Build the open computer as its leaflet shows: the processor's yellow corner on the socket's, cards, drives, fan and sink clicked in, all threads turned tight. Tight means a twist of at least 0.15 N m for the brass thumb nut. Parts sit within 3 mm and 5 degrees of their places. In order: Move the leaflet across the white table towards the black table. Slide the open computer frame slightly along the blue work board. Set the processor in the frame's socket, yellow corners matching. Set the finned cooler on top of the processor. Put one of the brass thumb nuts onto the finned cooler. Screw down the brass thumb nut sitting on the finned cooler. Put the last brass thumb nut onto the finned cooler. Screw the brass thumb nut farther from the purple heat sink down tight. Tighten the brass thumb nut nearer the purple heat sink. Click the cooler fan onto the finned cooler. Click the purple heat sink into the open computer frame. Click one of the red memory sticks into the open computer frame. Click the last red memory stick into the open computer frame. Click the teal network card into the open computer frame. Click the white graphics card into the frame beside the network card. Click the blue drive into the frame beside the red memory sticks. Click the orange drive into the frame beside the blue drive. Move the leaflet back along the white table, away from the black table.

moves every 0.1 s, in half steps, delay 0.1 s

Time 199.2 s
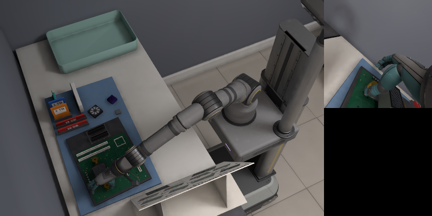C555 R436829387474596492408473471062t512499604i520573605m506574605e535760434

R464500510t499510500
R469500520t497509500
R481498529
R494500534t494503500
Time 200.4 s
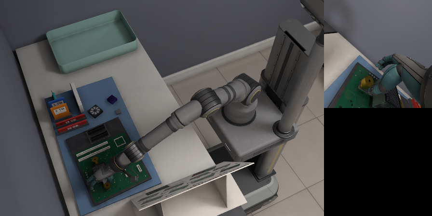C555 R435830392474596492408472471056t506505604i520573605m506574605e535758436

R492500469t508498500
R480500473t508501500
R468500482t507504501
R462500494t504506501
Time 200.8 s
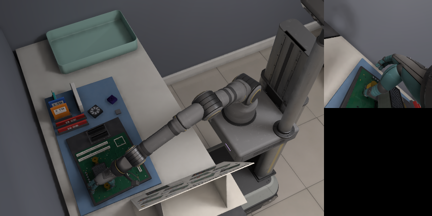C555 R436829387474596492408473471063t513498604i520573605m506574605e535761434

R465500508t500507501
R471500521t498507500
R482500530t495506500
R494500534t493504500
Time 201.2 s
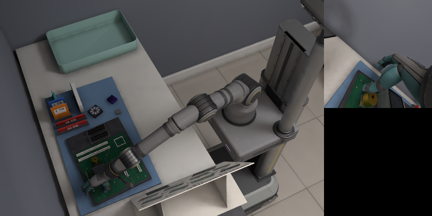C555 R430829387474596492408472472055t521505604i520573605m506574605e530765436

R508502535t491501500
R520502531t490497500
R530502522t491493499
R537502510t494490499
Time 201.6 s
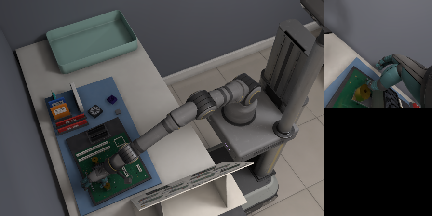C555 R430829391473596491408472472046t514514604i520573605m506574605e531762437

R536502496t498488499
R531500486t501490500
R519500477t503493500
R506500472t505496501
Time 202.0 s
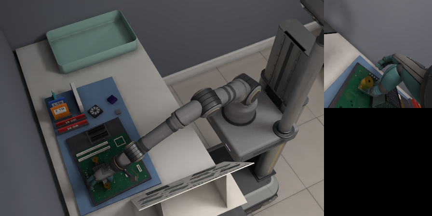C555 R436829391474596492408472471059t506502603i520573605m506574605e536758435

R492500471t506499501
R478500474t506502501
R468500482t506505501
R462500494t504508501
